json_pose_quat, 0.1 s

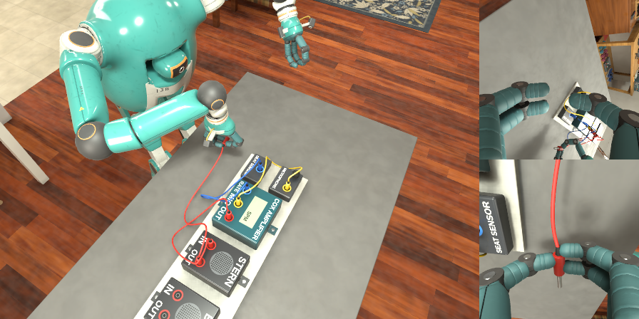R 486 -46 73, -3 17 -99, -90 -44 -5, 5, tips 0 -12 128, 12 8 129, -12 11 130. L 486 280 199, 67 -18 -72, 65 -32 68, 21, tips 0 20 130, 12 -19 131, -12 -19 131. Base. Camera 970 -439 849, -43 40 -81, 67 74 1
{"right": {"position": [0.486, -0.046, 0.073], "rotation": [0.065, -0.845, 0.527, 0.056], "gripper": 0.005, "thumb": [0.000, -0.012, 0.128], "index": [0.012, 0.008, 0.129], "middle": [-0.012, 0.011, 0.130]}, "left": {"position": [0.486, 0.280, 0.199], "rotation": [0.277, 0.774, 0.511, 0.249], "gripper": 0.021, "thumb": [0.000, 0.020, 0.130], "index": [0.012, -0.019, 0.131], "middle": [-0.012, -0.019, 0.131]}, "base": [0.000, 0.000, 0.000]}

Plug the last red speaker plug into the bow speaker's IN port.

{"right": {"position": [0.491, -0.084, 0.120], "rotation": [0.134, -0.850, 0.508, 0.030], "gripper": 0.000, "thumb": [0.000, 0.009, 0.111], "index": [0.012, -0.010, 0.117], "middle": [-0.012, -0.008, 0.117]}, "left": {"position": [0.485, 0.280, 0.198], "rotation": [0.277, 0.775, 0.511, 0.249], "thumb": [0.000, 0.020, 0.129], "index": [0.012, -0.018, 0.130], "middle": [-0.012, -0.019, 0.130]}}
